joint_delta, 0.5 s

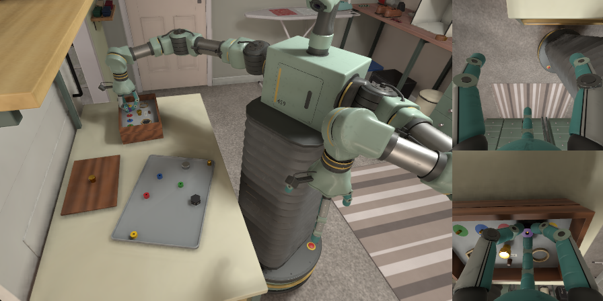R joints 72 81 -81 63 -118 97 -80, 377 -689 74, 1 0 -100, -85 -52 -1, 15, tips 0 -15 147, 13 7 147, -13 8 147. L joints 102 60 -82 129 -117 124 -62, 363 269 241, 0 0 -100, 0 -100 0, 142, tips 0 82 147, 71 -41 147, -71 -41 147. Torso joints 391. Base. Camera 802 389 764, -53 -53 -66, -72 69 3

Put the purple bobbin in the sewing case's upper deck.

R498499500498501497500505t500497500i503502500m497501500 L500499500499500500500500 B500500500
